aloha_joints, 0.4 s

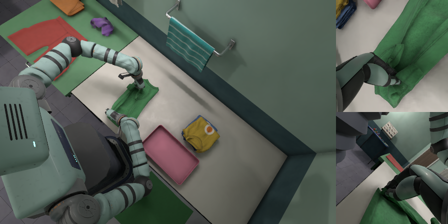R joints 45 17 -65 96 98 -51 -39, 277 153 25, -15 41 -90, -30 85 44, 0, tips 11 33 104, 18 40 105, 3 41 105. L joints 58 55 -60 91 101 -83 -3, 496 234 31, -14 39 -91, -31 86 42, 0, tips 13 -31 106, 18 -44 106, 4 -41 106. Torso joints 225. Base. Camera 323 -230 1037, 24 22 -95, 85 -52 10
[1.020, 0.966, -1.043, 1.586, 1.756, -1.441, -0.045, 0.00, 0.013, -0.031, 0.106, 0.018, -0.044, 0.106, 0.004, -0.041, 0.106, 0.791, 0.299, -1.142, 1.673, 1.708, -0.886, -0.675, 0.00, 0.011, 0.033, 0.104, 0.018, 0.040, 0.105, 0.003, 0.041, 0.105, 0.225, 0.000, 0.000, 0.000]

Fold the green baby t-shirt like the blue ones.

[1.039, 0.947, -1.059, 1.578, 1.747, -1.457, -0.010, 0.00, 0.018, -0.073, 0.081, 0.015, -0.018, 0.091, 0.005, -0.027, 0.097, 0.781, 0.301, -1.137, 1.673, 1.716, -0.883, -0.697, 0.00, 0.018, 0.069, 0.082, 0.014, 0.017, 0.090, 0.004, 0.030, 0.097, 0.225, 0.000, 0.000, 0.000]
